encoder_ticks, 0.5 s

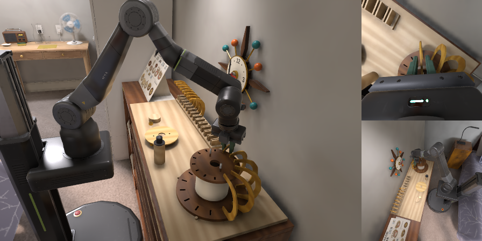R joints 26 46 71 18 57 -73, 595 -258 147, 23 18 -95, 62 -78 0, 19. Torso joints 469. Base. Camera 196 -855 655, 28 82 -49, 95 -31 4
2338,2568,2853,2258,2698,1216,19,469,0,0,2048

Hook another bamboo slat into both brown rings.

2328,2519,2838,2245,2754,1255,19,469,0,0,2048
